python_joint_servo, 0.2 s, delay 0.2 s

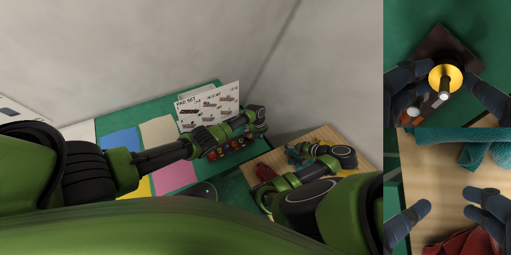R joints 56 9 105 43 -111 102, 372 -530 882, 0 0 -100, -78 -62 0, 34, tips 0 -26 145, 12 25 146, -12 25 146. L joints -48 48 38 37 -70 109, 486 -320 856, 0 1 -100, -36 -93 -1, 27, tips 0 22 145, 12 -22 146, -12 -21 146. Torso joints 628. Base. Head 8 62. Camera 98 5 1615, 46 7 -88, 14 -99 0
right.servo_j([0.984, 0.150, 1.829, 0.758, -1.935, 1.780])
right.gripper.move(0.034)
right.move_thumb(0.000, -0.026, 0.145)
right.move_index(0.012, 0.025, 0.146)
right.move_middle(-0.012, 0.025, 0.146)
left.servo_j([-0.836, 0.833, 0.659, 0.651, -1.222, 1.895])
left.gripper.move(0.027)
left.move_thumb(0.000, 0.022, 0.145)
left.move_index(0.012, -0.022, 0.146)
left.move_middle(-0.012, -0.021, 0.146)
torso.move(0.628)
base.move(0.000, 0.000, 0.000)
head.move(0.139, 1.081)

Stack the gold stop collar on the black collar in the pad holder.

right.servo_j([0.985, 0.150, 1.830, 0.758, -1.935, 1.780])
right.move_index(0.012, 0.026, 0.147)
left.servo_j([-0.836, 0.830, 0.663, 0.650, -1.223, 1.895])
left.gripper.move(0.033)
left.move_thumb(0.000, 0.026, 0.145)
left.move_index(0.012, -0.025, 0.146)
left.move_middle(-0.012, -0.025, 0.146)
